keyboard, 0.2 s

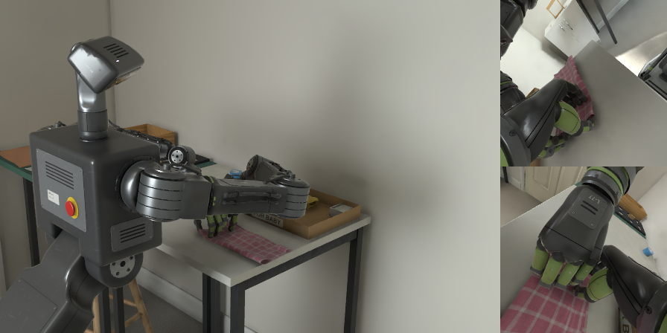R -61 737 1705, -9 99 -6, -68 -2 74, 39, tips 15 20 124, 21 74 125, 4 74 126, -13 73 121, -27 75 109. L -114 737 1658, 7 100 2, -68 3 73, 39, tips 15 -20 124, 21 -74 126, 4 -74 125, -13 -74 122, -28 -76 109. Base. Camera 753, 1 31 95, 100 -2 0

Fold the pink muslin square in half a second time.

R> d1 s2 x10 thumb 0 2 0 index 0 -2 0 middle 0 -3 0 ring 0 -3 0 little 0 -3 0 L> d1 s2 x11 thumb 0 -3 0 index 0 3 0 middle 0 3 0 ring 0 3 0 little 0 3 0
